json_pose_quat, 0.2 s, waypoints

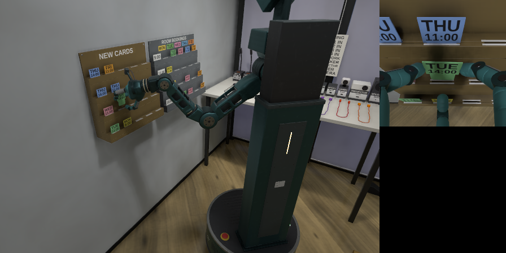R 209 647 976, 57 59 -57, 42 -81 -41, 56, tips 0 -37 152, 31 18 152, -30 18 152. Base. Camera -862 534 1367, 87 -17 -46, -19 -98 -1
{"arm": {"position": [0.209, 0.647, 0.976], "rotation": [0.284, -0.879, -0.119, -0.365], "gripper": 0.056, "thumb": [0.000, -0.037, 0.152], "index": [0.031, 0.018, 0.152], "middle": [-0.030, 0.018, 0.152]}, "base": [0.000, 0.000, 0.000]}

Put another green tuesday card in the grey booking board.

{"arm": {"position": [0.217, 0.626, 0.984], "rotation": [0.283, -0.879, -0.119, -0.365], "gripper": 0.053, "thumb": [0.000, -0.035, 0.151], "index": [0.028, 0.017, 0.152], "middle": [-0.030, 0.017, 0.152]}}
